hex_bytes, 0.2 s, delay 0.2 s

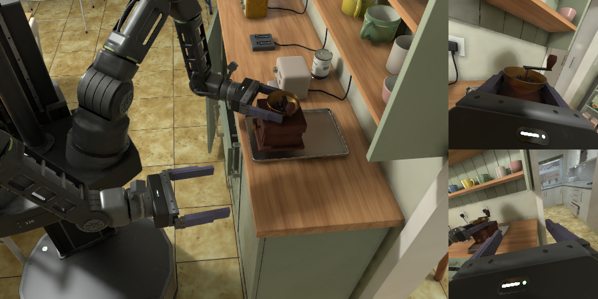R -17 703 520, 95 14 30, 30 0 -95, 110. L 173 754 858, 91 2 -41, -41 0 -91, 90. Camera 1692, 0 74 68, 100 0 0

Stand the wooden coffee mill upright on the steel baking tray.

8008008008008008000007D97F37FE800800800455
